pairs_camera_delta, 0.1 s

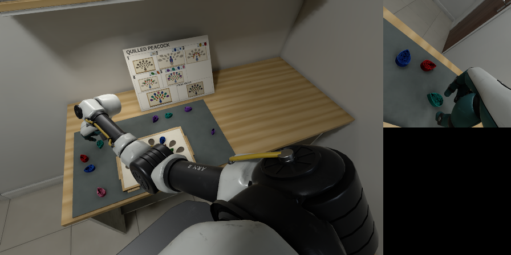R -394 47 766, -4 47 88, -98 17 -13, 19, tips 15 23 125, 15 70 126, 6 43 74, -10 40 66, -21 40 60. Base. Head -40 52. Camera 700, 1 -60 -80

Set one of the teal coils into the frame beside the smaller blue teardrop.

position x=-13 y=+10 z=+12 rotation rx=+0.4 ry=-0.7 rz=-0.1 grip=-1 thumb thumb_x=+0 thumb_y=+0 thumb_z=+0 index index_x=+0 index_y=-1 index_z=+0 middle middle_x=+0 middle_y=+0 middle_z=+0 little little_x=+0 little_y=+0 little_z=+0 | base forward=+0 left=+0 turn_left=+0.0
